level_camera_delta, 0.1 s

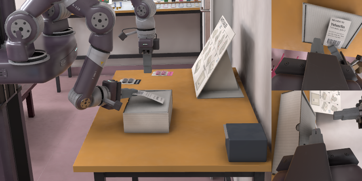R -39 537 1533, 77 17 62, 13 -98 12, 0. L 19 475 1601, -1 100 0, -13 0 -99, 0. Base. Camera 652, -2 33 94, 100 5 0

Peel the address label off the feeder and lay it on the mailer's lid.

R501500500500500500499 B500500500
